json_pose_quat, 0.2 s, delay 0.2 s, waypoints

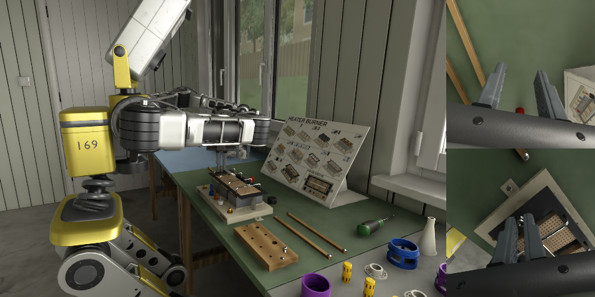R 367 115 90, -1 1 -100, 90 -44 -1, 9. L 542 270 82, 0 0 -100, 93 -38 0, 36. Base. Camera -6 -779 398, 38 89 -23, 92 -39 -1
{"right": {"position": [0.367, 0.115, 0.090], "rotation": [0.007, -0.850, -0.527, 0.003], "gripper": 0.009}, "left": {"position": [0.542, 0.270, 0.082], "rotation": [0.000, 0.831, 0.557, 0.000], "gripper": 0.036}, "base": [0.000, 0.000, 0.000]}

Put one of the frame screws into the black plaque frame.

{"right": {"position": [0.366, 0.115, 0.085], "gripper": 0.000}, "left": {"position": [0.541, 0.269, 0.082]}}
